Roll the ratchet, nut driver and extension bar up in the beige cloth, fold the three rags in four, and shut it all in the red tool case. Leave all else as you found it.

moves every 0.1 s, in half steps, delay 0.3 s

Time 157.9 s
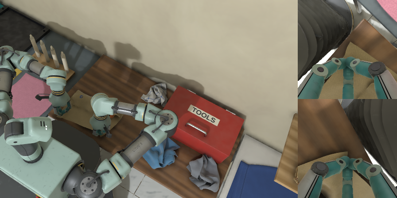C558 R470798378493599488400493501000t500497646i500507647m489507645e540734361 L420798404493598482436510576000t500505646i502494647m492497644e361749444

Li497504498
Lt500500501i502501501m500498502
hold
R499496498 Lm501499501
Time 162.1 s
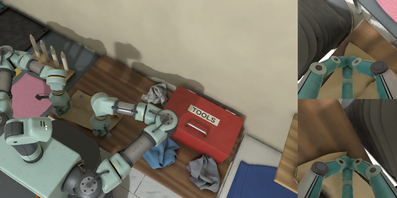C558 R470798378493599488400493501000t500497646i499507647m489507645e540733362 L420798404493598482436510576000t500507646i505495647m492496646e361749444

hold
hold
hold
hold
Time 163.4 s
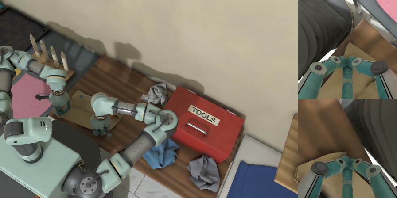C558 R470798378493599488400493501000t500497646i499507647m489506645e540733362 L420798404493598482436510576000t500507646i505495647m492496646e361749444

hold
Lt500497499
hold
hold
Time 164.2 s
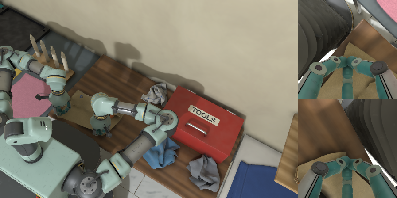C558 R470798378493599488400493501000t500497646i499507647m489506645e540733362 L420798404493598482436510576000t500507646i505495647m492496646e361749444

hold
hold
hold
hold
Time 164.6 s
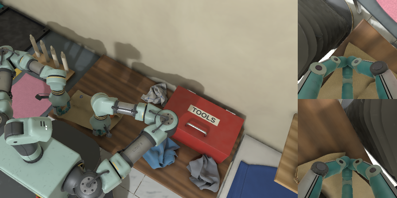C558 R470798378493599488400493501000t500497646i499507647m488506645e540733362 L420798404493598482436510576000t500507646i505495647m492496646e361749444

hold
hold
hold
hold
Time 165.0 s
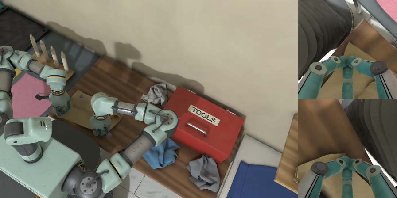C558 R470798378493599488400493501000t500497646i499507647m488506645e540733362 L420798404493598482436510576000t500507646i505495647m492496646e361749444

hold
hold
hold
hold
hold
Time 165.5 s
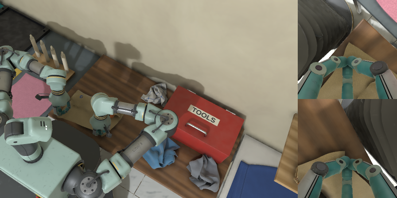C558 R470798378493599488400493501000t500497646i499507647m488506645e540733362 L420798404493598482436510576000t500507646i505495647m492496646e361749444

hold
hold
hold
hold
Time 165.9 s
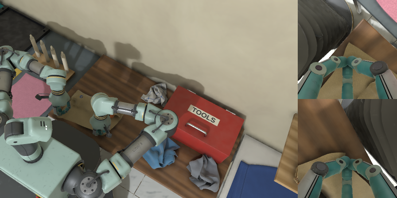C558 R470798378493599488400493501000t500497646i498507647m488506645e540733362 L420798404493598482436510576000t500507646i505495647m492496646e361749444

hold
L500498496
L500500493500498500500t500501499i500501499m501500499
L501502490500496500500t500511500i510495500m492495500
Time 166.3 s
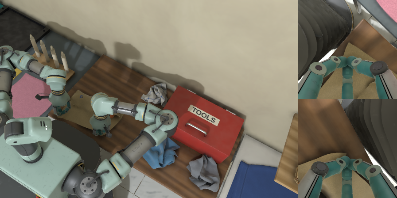C558 R470798378493599488400493501000t500497646i498507647m488506645e540733362 L420798404493598482436510576000t500507646i505495647m492496646e361749444

L501504490500494500500t500518500i518490500m485491500
L503504489500492500500t500519501i519490501m484490501
L502506487500492500500t500512500i513493500
L502506487500492500500i506497500m495497500
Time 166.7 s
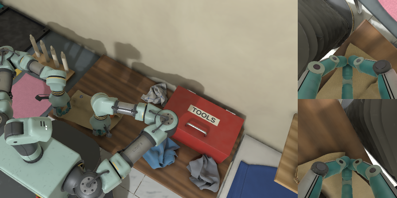C558 R470798378493599488400493501000t500497646i498507647m488506645e540733362 L420798403493598481434510575016t500517646i513492646m486492646e361750444

L502506487500492500500t500501500
L502504487500492500500
L502504487499492498500i500501500
L500504488499492498500i499501500
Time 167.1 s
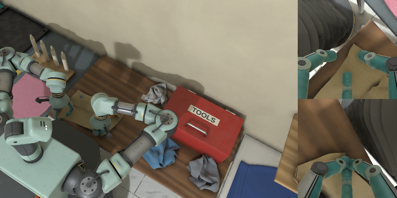C558 R470798378493599488400493501000t500497646i498507647m488506645e540733362 L420800401494598481431510571041t500529646i525485647m476486646e362751444

L500506488498492501500
L500508488
L501510490500496500500
L501514495
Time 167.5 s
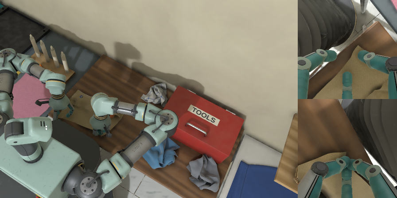C558 R470798378493599488400493501000t500497646i498507646m488505645e540733362 L420801399496598480427511568041t500528647i524486647m476486646e362753444

L500518496
L499516498
L499512498
hold
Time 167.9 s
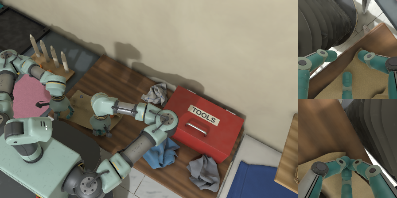C558 R470798378493599488400493501000t500497646i498507646m488505645e540733362 L420803398496598480426511567040t500528647i524486647m476486646e362756444

hold
L501502497
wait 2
Lm500501501
L502502496t500496501i496503500m503503501
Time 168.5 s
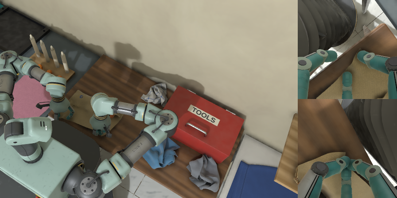C558 R470798378493599488400493501000t500497646i498507646m487505645e540733362 L420805399496598480426510566040t500528646i524486647m476486646e362756444

L505502497m504503500
L506504499t500496500i495503500m504503500
L507504500t500495500i495503500m505503500
L507504500t500496500i495503500
L507502500t500496501i495503500m504503500
L506502499t500497501i495503500m504503500
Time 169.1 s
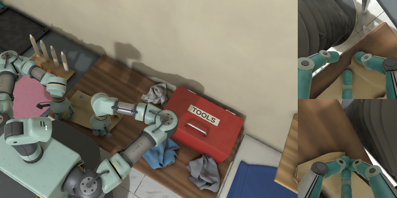C558 R470798378493599488400493501000t500497646i498507646m487505645e540733362 L421805399496598480426510566030t500522646i520489647m480488647e363756444

L508502498t500497501i495503500m504503500
L509502499t500496500i495503499m504503500
L509502499t500496500i495503499m504503500
L507502500t500496501i495503500m504503500
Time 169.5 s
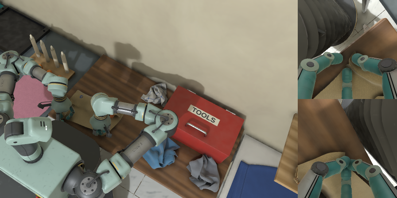C558 R470798378493599488400493501000t500497646i498507646m487505645e540733362 L422805399496598480426511567017t500516646i514492647m485491647e364756444

L507502500t500497501i496502500m504502500
L507502500t500496501i496502500m504502500
L509502499t500496500i495503499m504503500
Lt500501500i495504499m504503500
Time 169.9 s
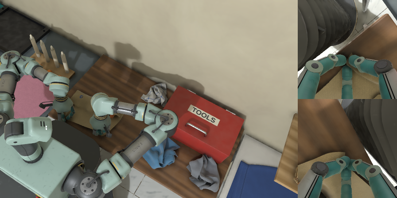C558 R470798378493599488400493501000t500497646i498507646m487505645e540733362 L424805400496598480426511567005t500510646i509495647m490494646e365757444

L506504499t500501500i494505499m505504500
Li498502498m506504499
Lt500499500i496502498m502502499
Lt500490495i485508491m512508492
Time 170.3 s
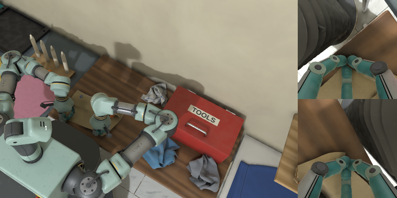C558 R470798378493599488400493501000t500497646i498507646m487505645e540733362 L425805400496598480426511567002t500509647i507495648m492494648e366756444

Lt500481489i475514481m522514482
Lt500475484i468518472m530519473
Lm529518474
L499500498
L499496498
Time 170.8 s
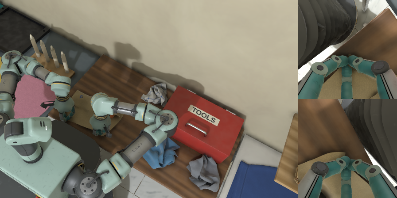C558 R470798378493599488400493501000t500497646i498507646m487505645e540733362 L425805400496598480426511566000t500508646i504497647m495495647e367757444

L500492500
L501486502
L501482502
L501478502
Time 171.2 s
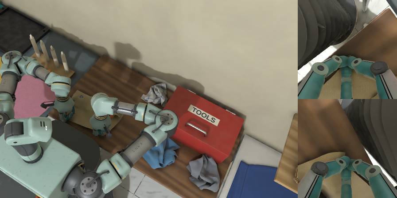C558 R470798378493599488400493501000t500497646i498507646m487505645e540733361 L425805400496598480426511567000t500507645i505498647m495495646e366757444

L501478502
L501480502
L501480502
L501480502
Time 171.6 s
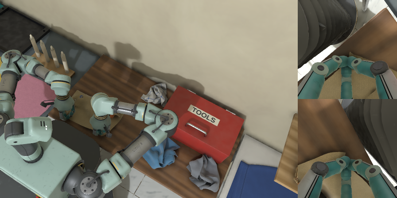C558 R470798378493599488400493501000t500497646i498507646m487505645e540733362 L425803401496598480426511567000t500507645i505498647m495495646e367755445

L501480502
L501484502
L500488500
L500492500
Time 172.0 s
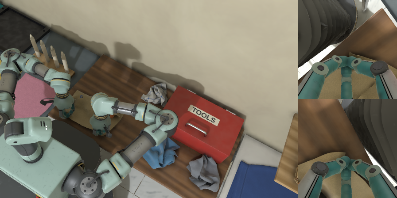C558 R470798378493599488400493501000t500497646i498507646m487505645e540733362 L425799401496598480426511567000t500507645i505498647m495495646e367752445

hold
hold
hold
R501496502 L500496500
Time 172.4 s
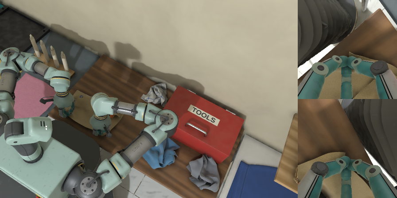C558 R470798378493599488400493501000t500497646i498507646m487505645e540733362 L426798402496598480426511567000t500507645i505498647m495495646e367752445

R502494503 L501492502
R505488509 L504486507
R509482511 L505482513
R512476516 L507476517
R514474520 L509474520
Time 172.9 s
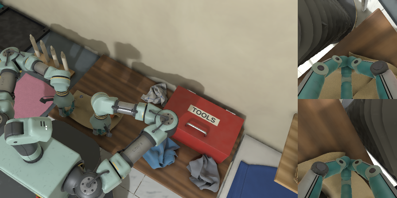C558 R470797379493599488400493501000t500497646i498507646m487505645e540733361 L426797402496598480426511567000t500507645i505498647m495495646e367751445

R513472522 L511472522501500502500
R514472524 L509472523
R514472524502498499500 L509472523501502502500
R514474524502496499500 L512472523504504500500
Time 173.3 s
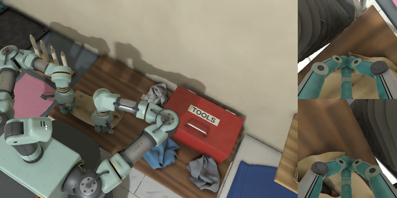C558 R472793382493599488400493501000t500497646i498507646m487505645e540730360 L427793406496598480426511566000t500507645i505498647m495495646e367748445

R514474524503494498500 L513474525506506499500
R514476524503494498500 L513476525508510498500
R515476526503494498500 L513478525508512498500
R515476526502494499500 L513478525508512498500
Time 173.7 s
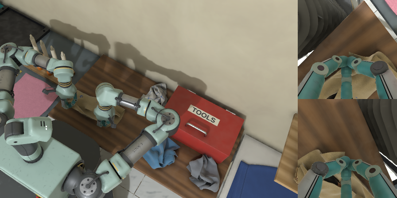C558 R475789387493599489400493499000t500497646i498507646m487505645e540727360 L429789411495598482427509568000t500507645i505498647m495495646e368743445

R514476527503494501500 L513478525508510498500
R514478527504492500500e498504504 L514478527508510498500
R514482527 L515482529508508498500
R515484526502496499500 L515486529506508499500
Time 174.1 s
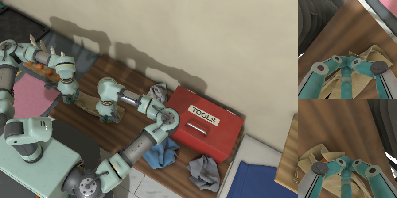C558 R477785392494599490400494495000t500497646i498507646m487505645e540725360 L431785416496599486432507573000t500507645i505498647m495495646e369739445

R516490528 L516490530
R516492530 L514492531
R516496530 L515494533
R516496530 L513496534
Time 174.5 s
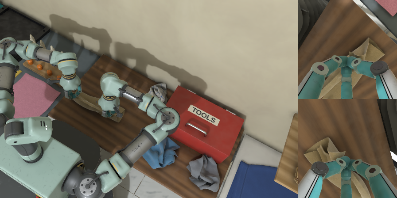C558 R480782397495599491400494492000t500497646i497507646m487504645e539725360 L434783421496599490436505576000t500507645i505498647m495495646e370735445

R516498530 L515498533
R516500530 L514500531
R516506530 L513506530
R515510529 L513510530
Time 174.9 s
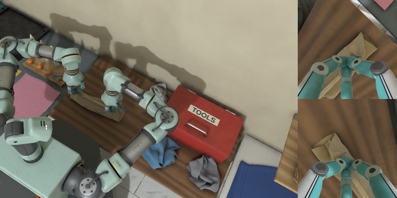C558 R483782403495599491400494492000t500497646i497507646m487504645e538726361 L436783427496599490436505577000t500507645i505498647m495495646e371734445

R515514529 L512514528
R514516527 L514516527
R514516524 L512516523
R511514519 L509516520
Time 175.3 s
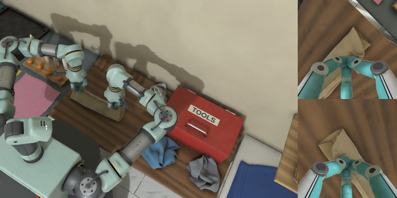C558 R485784408495599491400494492000t500497646i497507646m487504645e537728363 L439784433496599490436505577000t500507645i505498647m495495646e372734445

R510510513 L506512515502500499500
R506506510 L503506510
L502502503
hold
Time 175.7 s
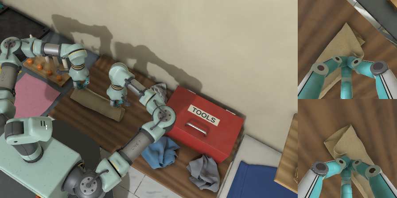C558 R487787412495599491400494492000t500497646i497507646m487504645e537731364 L441788437496599490436505577000t500507645i505498647m495495646e373735446

hold
hold
R502500499 L500498500
R503502501 L500500500
R505506504 L502506503
